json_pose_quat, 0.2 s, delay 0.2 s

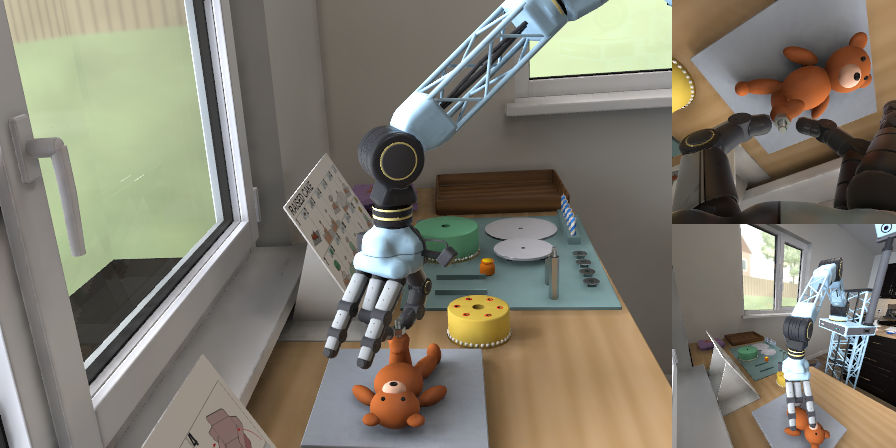R 700 557 887, 1 4 -100, 14 99 4, 29, tips 0 -27 158, 30 125 157, 0 25 160, -30 125 157. Camera 235 1447 1398, 51 -81 -31, -86 -51 -9
{"arm": {"position": [0.700, 0.557, 0.887], "rotation": [0.003, 0.070, 0.997, 0.020], "gripper": 0.029, "thumb": [0.000, -0.027, 0.158], "index": [0.030, 0.125, 0.157], "middle": [0.000, 0.025, 0.160], "ring": [-0.030, 0.125, 0.157]}}

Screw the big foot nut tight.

{"arm": {"position": [0.698, 0.557, 0.887], "rotation": [-0.004, -0.306, 0.952, 0.020], "index": [0.030, 0.124, 0.157]}}
